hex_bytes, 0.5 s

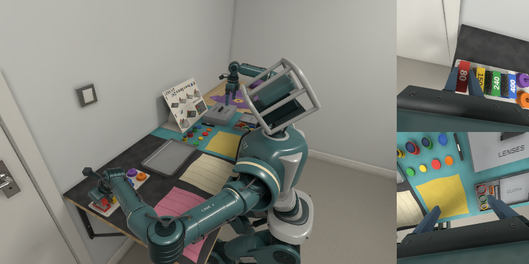R 215 479 1196, 0 100 0, 47 0 88, 110. L -389 642 556, -57 77 29, 46 0 89, 23. Base. Camera 716, 1 51 86, 100 -2 0

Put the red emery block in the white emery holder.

8008008008008008000007C07FF85E800800800FF4800800800
